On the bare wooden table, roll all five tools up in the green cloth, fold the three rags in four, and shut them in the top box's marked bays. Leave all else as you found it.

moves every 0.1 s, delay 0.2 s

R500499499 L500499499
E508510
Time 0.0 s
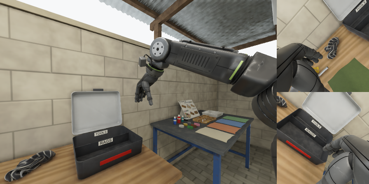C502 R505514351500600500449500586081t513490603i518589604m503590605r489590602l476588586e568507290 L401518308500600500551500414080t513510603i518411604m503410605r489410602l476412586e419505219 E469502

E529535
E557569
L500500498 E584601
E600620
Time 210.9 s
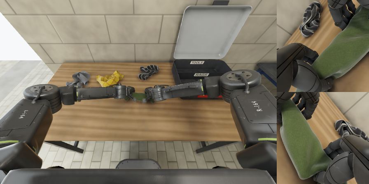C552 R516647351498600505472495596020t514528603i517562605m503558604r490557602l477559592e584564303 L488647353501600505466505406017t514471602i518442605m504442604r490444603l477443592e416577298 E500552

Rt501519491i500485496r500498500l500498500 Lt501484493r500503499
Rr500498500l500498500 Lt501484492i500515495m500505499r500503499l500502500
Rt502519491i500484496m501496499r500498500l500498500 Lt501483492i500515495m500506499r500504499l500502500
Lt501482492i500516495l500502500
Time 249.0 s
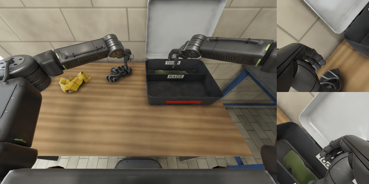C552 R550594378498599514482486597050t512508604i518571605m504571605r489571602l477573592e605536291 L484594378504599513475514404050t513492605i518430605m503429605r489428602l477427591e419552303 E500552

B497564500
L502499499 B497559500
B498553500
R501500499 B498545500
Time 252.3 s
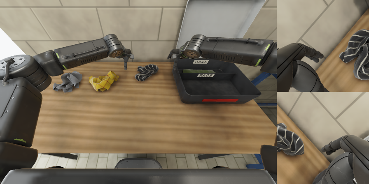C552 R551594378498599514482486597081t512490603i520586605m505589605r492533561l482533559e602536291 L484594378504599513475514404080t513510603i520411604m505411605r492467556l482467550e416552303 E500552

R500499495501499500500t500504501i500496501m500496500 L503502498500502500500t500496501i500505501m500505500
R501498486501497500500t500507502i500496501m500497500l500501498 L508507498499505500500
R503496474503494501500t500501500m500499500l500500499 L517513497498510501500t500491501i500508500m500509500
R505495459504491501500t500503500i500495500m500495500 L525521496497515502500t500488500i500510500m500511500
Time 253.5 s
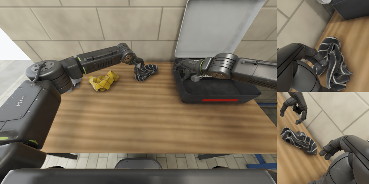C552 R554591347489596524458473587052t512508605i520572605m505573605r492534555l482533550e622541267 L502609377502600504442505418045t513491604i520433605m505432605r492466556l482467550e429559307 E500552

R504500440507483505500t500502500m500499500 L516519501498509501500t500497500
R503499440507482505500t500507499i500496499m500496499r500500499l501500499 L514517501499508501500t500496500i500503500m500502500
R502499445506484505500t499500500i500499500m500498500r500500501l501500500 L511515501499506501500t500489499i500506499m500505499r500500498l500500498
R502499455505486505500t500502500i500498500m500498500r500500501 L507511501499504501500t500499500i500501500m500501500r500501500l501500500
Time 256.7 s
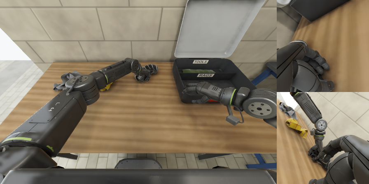C552 R557592313470590530436457564044t513511604i520568605m505568605r492533556l482533550e629559226 L511633378500600500418500443022t513478604i520443605m505443605r492466555l482467550e449574307 E500552

Lt500494499i499503499m500503499
Lt500498500i500503500m500502500
Lt500495499i499503499m500502499
Lt501491498i499505499m500504499r500500498l500500498
Lt500498500i500503500m500503500r500500501l501500500
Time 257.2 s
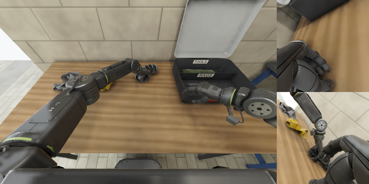C552 R557592313470590530436457564044t513511604i520568605m505568605r492534556l482533550e629559226 L511634378500600500418500443016t513474604i520446605m505446605r492466555l482467550e449574307 E500552

Lt500496499i500502500m500502500r500500499l501500500
Lt501490496i500506498m500506498r500500498l500500498
Lt502482493i499509497m500509496l500500498
Lr500500498l500500498
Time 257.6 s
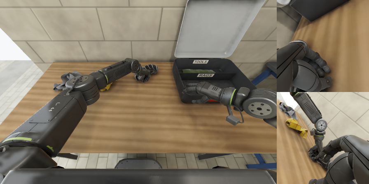C552 R557592313470590530436457564044t513511604i520568605m505568605r492534556l482533550e629559226 L511634378500600500418500443007t513470603i519450605m505449605r492466555l482467550e449574307 E500552

Li499506498m500505498r500500498l501500498
Lt501491496m500505499r500500498
Lt501491496i498507498r500500498l501500498
Lt501490496i498507498m499505498r500500498l500500498
Li499508497r500500498
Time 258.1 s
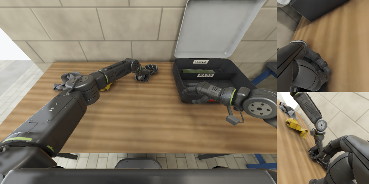C552 R557592313470590530436457564044t513511604i520568605m505568605r492534556l482533550e629559226 L511634378500600500418500443000t514460600i520454604m505456603r492466551l483467546e449574307 E500552

Lt501489495i499509497m499505498r500499498l500500498
Lm500505498l500499499
Lt501489495r500499499l500499499
Lm500505498r500499499
Ll500499499
Li498509496
Lt501488494m500506497r499499499
hold
L499497498
L499493498
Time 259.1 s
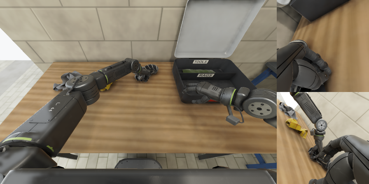C552 R557592313470590530436457564044t513511604i520568605m505568605r492534556l482533550e629559226 L511634378500600500418500443000t513459601i520455604m504458603r492464547l482465543e449574307 E500552

L498487498
L498481497
L497476496
L497474495
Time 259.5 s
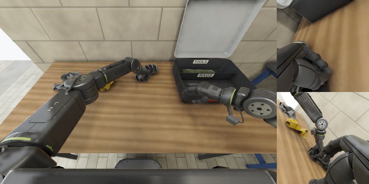C552 R557592313470590530436457564044t513511604i520568605m505568605r492533556l482533550e629559226 L511631378500600500418500443000t513459601i520455604m505458603r491464547l482465543e448573307 E500552

L497474495
L496473494501500498500
L496474493502501497500
L495473492503501496500
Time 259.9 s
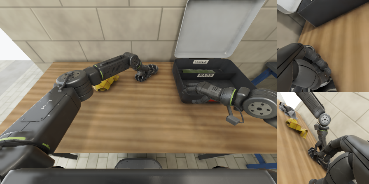C552 R557592313470590530436457564044t513511604i520568605m505568605r492534556l482533550e629559226 L510623377500600500418500443000t513459601i520455604m505458603r491464547l482465543e444569308 E500552

L495474492504501494500e476489499
L495474491504502493500e476491498
L495477491504502493500
L495481492503502494500
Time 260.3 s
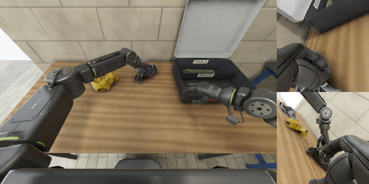C552 R557592313470590530436457564044t513511604i520568605m505568605r492534556l482533550e629559226 L509615375505600504418506443000t513459601i520455604m505458603r491464547l482465543e437566308 E500552

L496487494503501495500
hold
hold
L499498498
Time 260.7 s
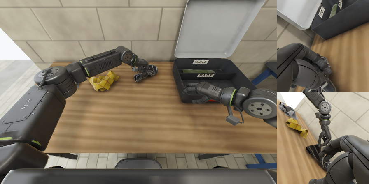C552 R557592313470590530436457564044t513511604i520568605m505568605r492533556l482533550e629559226 L508610373511599508417513445000t513459601i520455604m505458603r491464547l482465543e430564307 E500552

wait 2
L499499499
L499498499
L498493497500501499500
L496485493501502497500
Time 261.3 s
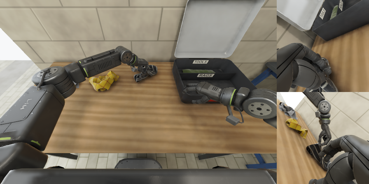C552 R557592313470590530436457564044t513511604i520568605m505568605r492534556l482533550e629559226 L508609373512599508417514445000t513459601i520455604m505458603r491464547l482465543e429564307 E500552

L493475489503502495500
L491467485504503493500
L489461483505503492500
L489459482505504491500
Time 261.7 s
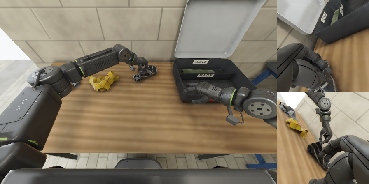C552 R557592313470590530436457564044t513511604i520568605m505568605r492534556l482533550e629559226 L507604371515598510417518447000t513459601i520455604m505458603r491464547l482465543e426564306 E500552

L489458481505503491500
L489458481505503491500e474490490
L489459481504503491500e476489490
L489459480504503492500
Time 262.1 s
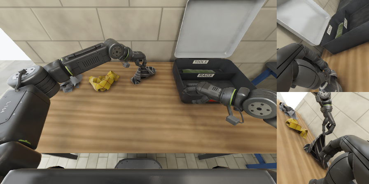C552 R557592313470590530436457564044t513511604i520568605m505568605r492534556l482533550e629559226 L505591366525596515418529451000t513459601i520455604m505458603r491464547l482465543e417561303 E500552

L489460480504503492500
L489459480505503491500
L489460480504503491500
L489460479504502491500
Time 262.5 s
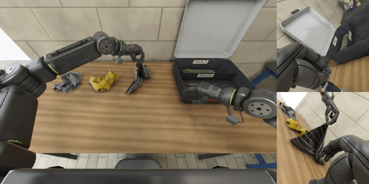C552 R557592314470590530436457564044t513511604i520568605m505568605r492533556l482533550e629559226 L502578360534592519419539456000t513459601i520455604m505458603r491464547l482465543e409558300 E500552

L489460479504502491500
L489460479504502491500
L489460479504502491500i498509496
L490460478504502492500e483491487
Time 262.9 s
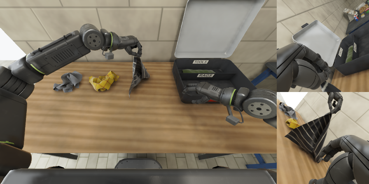C552 R557592314470590530436457564044t513511604i520568605m505568605r492534556l482533550e629559226 L499565354543587522423549460000t513459601i520455604m505458603r491464547l482465543e403556296 E500552

L490461478504502492500e485490488
L489461477504502492500
L489461477504502491500
L489461477504502491500
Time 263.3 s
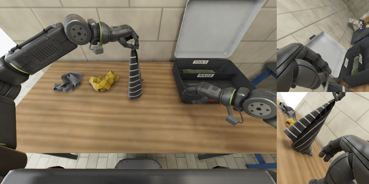C552 R557592314470590530436457564044t513511604i520568605m505568605r492533556l482533550e629559226 L496552348551582525427557464000t513459601i520455604m505458603r491464547l482465543e397554292 E500552

L489461477504501491500
L490463477504501492500
L491468480503501493500
L493475484502501495500
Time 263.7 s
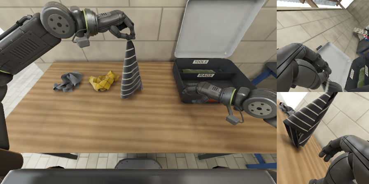C552 R557592314470590530436457564044t513511604i520568605m505568605r492534556l482533550e629559226 L493539341559575528432566467000t513459601i520455604m505458603r491464547l482465543e393551287 E500552

L496485490
L498492495501500498500
hold
hold
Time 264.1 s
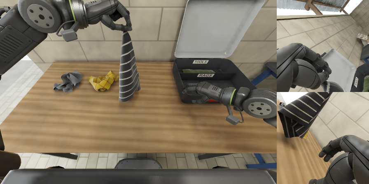C552 R557592314470590530436457564044t513511604i520568605m505568605r492534556l482533550e629559227 L491532336563571530435570470000t513459601i520455604m505458603r491464547l482465543e390550285 E500552

hold
hold
hold
hold
